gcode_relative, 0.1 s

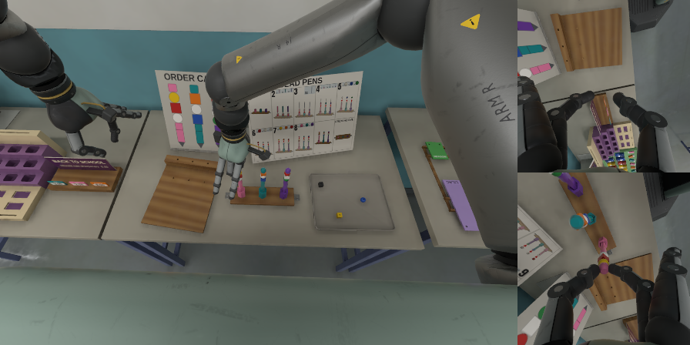R 478 77 194, -2 0 -100, -94 35 2, 11, tips 0 -15 145, 23 91 138, 0 14 146, -23 96 135. L 446 377 334, 0 -1 -100, -95 30 0, 27, tips 0 23 144, 23 -100 131, 0 -22 146, -23 -102 129. Base. Head 2 59. Camera 124 5 759, 52 2 -86, 4 -100 0

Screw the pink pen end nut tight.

T1 G91 G1 X0.5 Y0.0 Z-0.5 A-0.3 B0.0 C-4.4 S0.0
T1 M100 (index) 0.0 -0.8 1.2
T1 M100 (ring) 0.0 -1.6 1.3
T2 G91 G1 X0.0 Y0.0 Z0.0 A0.0 B0.0 C0.0 S27.3
